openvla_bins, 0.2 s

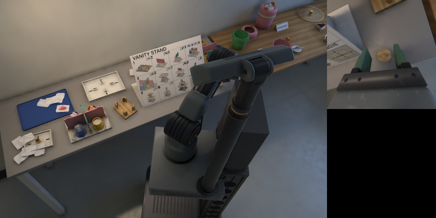R 332 -201 1556, -15 -4 99, 97 -19 14, 57. Base. Camera 1219, 1 -59 -81

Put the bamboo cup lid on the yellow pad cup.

128 137 139 127 127 129 97 128 128 128
